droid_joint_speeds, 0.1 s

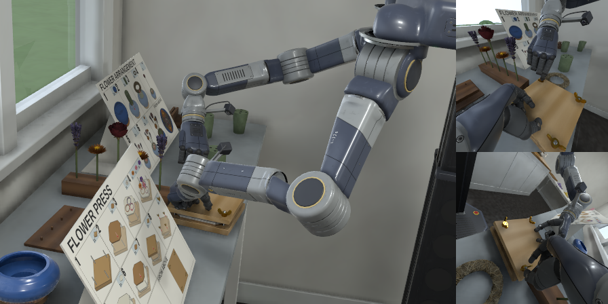R joints 13 63 -82 45 106 -73 -101, 518 -5 74, 8 10 -99, -51 86 4, 5, tips 16 32 124, 16 62 124, 7 44 74, -9 40 65, -21 39 59. L joints 65 45 -97 80 92 -47 -18, 457 110 56, -27 -52 -81, -87 49 -2, 12, tips 19 -29 123, 17 -70 125, 6 -44 73, -10 -41 64, -21 -39 59. Torso joints 656. Base. Camera 73 1392 730, 23 -90 -37, -96 -28 9

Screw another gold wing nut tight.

[0.00, 0.00, 0.00, 0.00, 0.00, 0.00, 0.00, 0.97, 0.013, 0.080, -0.016, 0.015, -0.070, -0.018, 0.000, 0.000, 0.000, 0.000, 0.000, 0.000, 0.000, 0.000, 0.000, 0.00, 0.00, 0.00, 0.00, 0.00, 0.00, 0.00, 0.78, 0.000, 0.000, 0.000, 0.000, 0.000, 0.000, 0.000, 0.000, 0.000, 0.000, 0.000, 0.000, 0.000, 0.000, 0.000, 0.000, 0.000, 0.000, 0.00]
